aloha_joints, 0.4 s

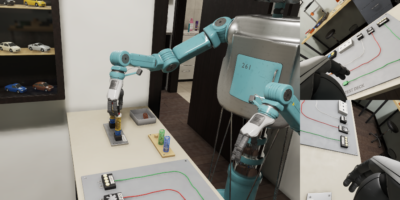R joints 52 31 -22 63 49 -82 -27, 576 -348 170, -21 -13 -97, 83 50 -24, 33, tips 17 21 125, 24 69 125, 6 68 125. L joints 6 6 -18 132 -6 -96 17, 402 162 173, 0 0 -100, -100 0 0, 96, tips 15 12 123, 21 -106 124, 4 -106 125. Torso joints 366. Base. Camera 1148 507 645, -61 -69 -38, -76 64 6
[0.111, 0.098, -0.306, 2.300, -0.100, -1.681, 0.295, 1.00, 0.015, 0.012, 0.123, 0.021, -0.106, 0.124, 0.004, -0.106, 0.125, 0.903, 0.543, -0.388, 1.104, 0.848, -1.440, -0.475, 0.34, 0.017, 0.021, 0.125, 0.024, 0.069, 0.125, 0.006, 0.068, 0.125, 0.366, 0.000, 0.000, 0.000]

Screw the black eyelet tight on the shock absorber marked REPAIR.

[0.112, 0.097, -0.307, 2.299, -0.101, -1.681, 0.295, 1.00, 0.015, 0.012, 0.123, 0.021, -0.106, 0.124, 0.004, -0.106, 0.125, 0.971, 0.534, -0.396, 0.963, 0.886, -1.426, -0.637, 0.27, 0.016, 0.028, 0.124, 0.024, 0.068, 0.125, 0.006, 0.068, 0.126, 0.366, 0.000, 0.000, 0.000]
